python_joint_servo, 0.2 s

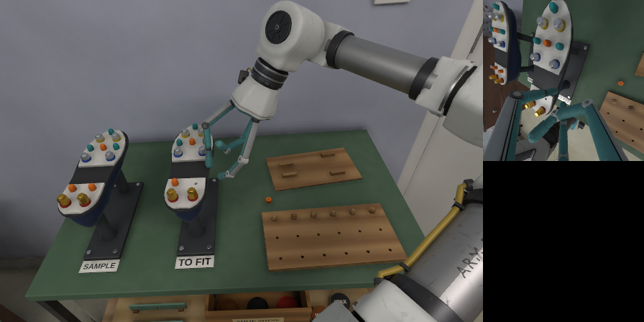R joints 149 55 -117 101 -41 79 -37, 535 -113 169, -12 48 -87, -27 -86 -44, 44, tips 0 -20 200, -38 -22 122, -18 10 199. Torso joints 122. Base. Camera 87 -177 590, 74 3 -67, -2 -100 -6
arm.servo_j([2.596, 0.964, -2.041, 1.759, -0.724, 1.381, -0.653])
arm.gripper.move(0.044)
arm.move_thumb(0.000, -0.020, 0.200)
arm.move_index(-0.038, -0.022, 0.122)
arm.move_middle(-0.018, 0.010, 0.199)
torso.move(0.122)
base.move(0.000, 0.000, 0.000)

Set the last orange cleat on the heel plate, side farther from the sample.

arm.servo_j([2.651, 0.991, -2.043, 1.827, -0.896, 1.364, -0.684])
arm.move_middle(-0.018, 0.009, 0.200)
